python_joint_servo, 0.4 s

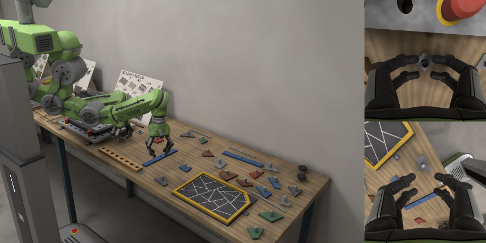R joints 59 -29 91 51 118 150 -85, 277 -523 154, 0 0 -100, -81 58 1, 37, tips 19 -27 147, 18 27 147, -18 26 146, -18 -26 146. L joints -39 -5 54 49 42 -120 -99, 420 -84 12, -1 0 -100, 100 1 -1, 22, tips 19 19 128, 18 -19 127, -18 -18 127, -18 18 128. Torso joints 787. Base. Camera -615 -1418 873, 69 59 -41, 65 -76 0
right.servo_j([1.028, -0.500, 1.585, 0.891, 2.064, 2.615, -1.481])
right.gripper.move(0.037)
right.move_thumb(0.019, -0.027, 0.147)
right.move_index(0.018, 0.027, 0.147)
right.move_middle(-0.018, 0.026, 0.146)
right.move_ring(-0.018, -0.026, 0.146)
left.servo_j([-0.686, -0.093, 0.937, 0.854, 0.728, -2.103, -1.725])
left.gripper.move(0.022)
left.move_thumb(0.019, 0.019, 0.128)
left.move_index(0.018, -0.019, 0.127)
left.move_middle(-0.018, -0.018, 0.127)
left.move_ring(-0.018, 0.018, 0.128)
torso.move(0.787)
base.move(0.000, 0.000, 0.000)

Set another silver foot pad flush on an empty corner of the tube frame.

right.move_thumb(0.019, -0.026, 0.146)
right.move_index(0.018, 0.026, 0.146)
right.move_ring(-0.018, -0.025, 0.146)
left.servo_j([-0.687, -0.078, 0.896, 0.846, 0.699, -2.055, -1.754])
left.gripper.move(0.034)
left.move_thumb(0.019, 0.025, 0.131)
left.move_index(0.018, -0.025, 0.131)
left.move_middle(-0.018, -0.025, 0.131)
left.move_ring(-0.018, 0.025, 0.131)
